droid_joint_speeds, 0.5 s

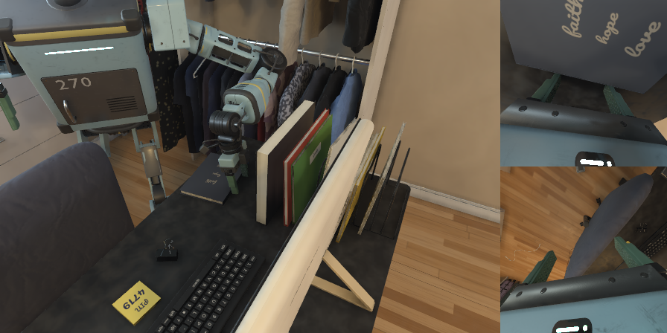R joints 133 40 -84 108 -71 102 -110, 448 -172 359, 0 0 -100, 0 100 0, 110. L joints 40 69 -41 125 48 -84 103, 364 383 17, 11 15 -98, -81 58 0, 80. Torso joints 415. Camera 1171 187 716, -76 22 -61, 28 96 0

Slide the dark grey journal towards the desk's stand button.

[0.00, 0.00, 0.00, 0.00, 0.00, 0.00, 0.00, 0.00, -0.12, -0.03, 0.01, 0.19, -0.04, -0.11, 0.44, 0.27, 0.000]
